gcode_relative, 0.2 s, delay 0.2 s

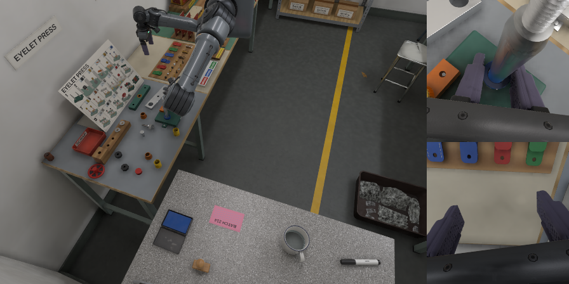R 516 -138 935, 0 0 -100, 0 100 0, 94. L 289 162 841, 20 -68 -71, -96 -28 1, 35. Base. Camera -76 1171 1919, 10 -55 -83, -99 -12 -4

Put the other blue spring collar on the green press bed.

T2 G91 G1 X0.0 Y0.0 Z0.0 A0.0 B0.0 C0.0 S45.5
